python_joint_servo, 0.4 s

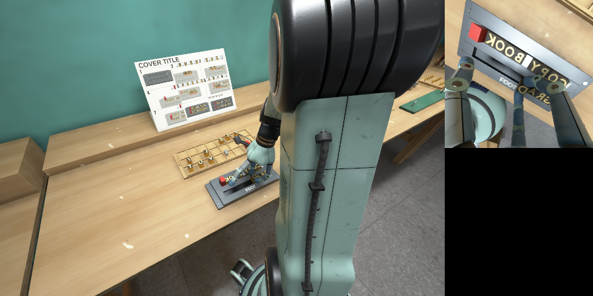R joints 56 4 128 22 51 43, 197 -237 51, 5 19 -98, -40 -90 -19, 67, tips 0 -87 145, 15 9 147, -17 9 147. Torso joints 204. Base. Camera 28 146 577, 45 -57 -69, -78 -62 0
arm.servo_j([0.972, 0.066, 2.242, 0.384, 0.897, 0.748])
arm.gripper.move(0.067)
arm.move_thumb(0.000, -0.087, 0.145)
arm.move_index(0.015, 0.009, 0.147)
arm.move_middle(-0.017, 0.009, 0.147)
torso.move(0.204)
base.move(0.000, 0.000, 0.000)

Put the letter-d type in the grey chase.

arm.servo_j([0.972, 0.068, 2.254, 0.383, 0.884, 0.745])
arm.gripper.move(0.052)
arm.move_thumb(0.000, -0.088, 0.145)
arm.move_index(0.006, 0.008, 0.143)
arm.move_middle(-0.009, 0.008, 0.144)
